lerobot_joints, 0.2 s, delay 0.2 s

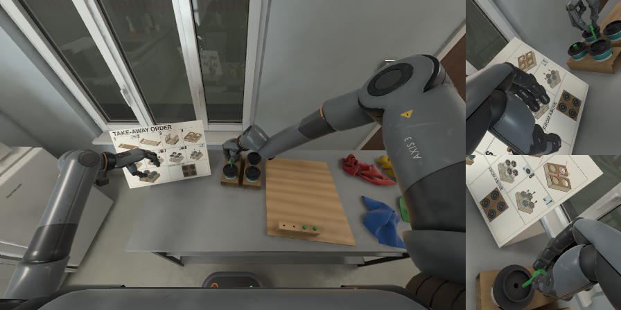R joints 102 36 -134 94 20 -8 106, 593 12 168, -1 0 -100, 74 68 -1, 4, tips 16 36 124, 24 58 126, 6 56 124, -14 43 56. L joints -5 38 14 114 72 -72 -32, 508 344 203, 13 -21 -97, -77 60 -23, 44, tips 17 -17 124, 26 -77 124, 6 -77 124, -15 -77 121. Torso joints 811. Base. Head 0 49. Camera 129 4 724, 66 0 -75, 0 -100 0
{"right_j1.pos": 102.3, "right_j2.pos": 36.4, "right_j3.pos": -133.8, "right_j4.pos": 93.7, "right_j5.pos": 19.6, "right_j6.pos": -8.1, "right_j7.pos": 106.1, "right_grip.pos": 4, "right_thumb_x.pos": 16.0, "right_thumb_y.pos": 35.9, "right_thumb_z.pos": 124.0, "right_index_x.pos": 24.4, "right_index_y.pos": 57.6, "right_index_z.pos": 125.7, "right_middle_x.pos": 5.6, "right_middle_y.pos": 55.5, "right_middle_z.pos": 124.3, "right_ring_x.pos": -13.6, "right_ring_y.pos": 43.4, "right_ring_z.pos": 56.1, "left_j1.pos": -5.2, "left_j2.pos": 37.6, "left_j3.pos": 13.6, "left_j4.pos": 114.2, "left_j5.pos": 72.5, "left_j6.pos": -71.7, "left_j7.pos": -32.1, "left_grip.pos": 46, "left_thumb_x.pos": 16.7, "left_thumb_y.pos": -17.0, "left_thumb_z.pos": 123.6, "left_index_x.pos": 26.3, "left_index_y.pos": -77.2, "left_index_z.pos": 124.3, "left_middle_x.pos": 5.6, "left_middle_y.pos": -77.1, "left_middle_z.pos": 124.4, "left_ring_x.pos": -15.3, "left_ring_y.pos": -77.2, "left_ring_z.pos": 121.4, "t1.pos": 811.4, "forward.pos": 0.0, "left.pos": 0.0, "turn_left.pos": 0.0, "pan.pos": 0.1, "tilt.pos": 48.7}

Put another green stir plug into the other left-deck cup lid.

{"right_j1.pos": 101.7, "right_j2.pos": 35.6, "right_j3.pos": -133.7, "right_j4.pos": 93.0, "right_j5.pos": 19.6, "right_j6.pos": -8.5, "right_j7.pos": 105.9, "right_grip.pos": 0, "right_thumb_x.pos": 18.4, "right_thumb_y.pos": 51.3, "right_thumb_z.pos": 119.1, "right_index_x.pos": 23.4, "right_index_y.pos": 47.4, "right_index_z.pos": 122.2, "right_middle_x.pos": 5.6, "right_middle_y.pos": 50.3, "right_middle_z.pos": 121.6, "right_ring_x.pos": -13.4, "right_ring_y.pos": 42.8, "right_ring_z.pos": 56.3, "left_j1.pos": -5.1, "left_j2.pos": 37.6, "left_j3.pos": 13.6, "left_j4.pos": 114.0, "left_j5.pos": 72.7, "left_j6.pos": -71.7, "left_j7.pos": -32.2, "left_grip.pos": 46, "left_thumb_x.pos": 16.7, "left_thumb_y.pos": -17.2, "left_thumb_z.pos": 123.6, "left_index_x.pos": 26.6, "left_index_y.pos": -76.6, "left_index_z.pos": 124.3, "left_middle_x.pos": 5.6, "left_middle_y.pos": -76.6, "left_middle_z.pos": 124.4, "left_ring_x.pos": -15.5, "left_ring_y.pos": -76.8, "left_ring_z.pos": 121.3, "t1.pos": 811.4, "forward.pos": 0.0, "left.pos": 0.0, "turn_left.pos": -0.1, "pan.pos": 0.0, "tilt.pos": 48.7}
